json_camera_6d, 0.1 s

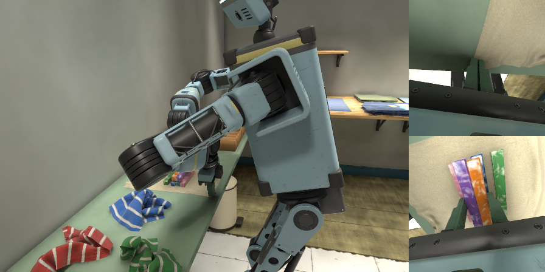R -90 133 1175, 3 95 32, -96 -6 29, 37. L 25 201 1043, 9 86 51, 28 -51 81, 1. Base. Camera 548, -3 -95 -32
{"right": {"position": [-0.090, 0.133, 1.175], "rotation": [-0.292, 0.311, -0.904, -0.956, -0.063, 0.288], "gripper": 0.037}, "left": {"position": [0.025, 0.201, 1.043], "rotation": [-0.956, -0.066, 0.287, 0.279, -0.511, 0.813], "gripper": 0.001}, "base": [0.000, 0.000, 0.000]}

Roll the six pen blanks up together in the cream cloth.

{"right": {"position": [-0.090, 0.134, 1.175], "rotation": [-0.292, 0.310, -0.905, -0.956, -0.063, 0.287], "gripper": 0.000}, "left": {"position": [0.026, 0.201, 1.043], "rotation": [-0.956, -0.066, 0.287, 0.279, -0.511, 0.813], "gripper": 0.000}, "base": [0.000, 0.000, 0.000]}
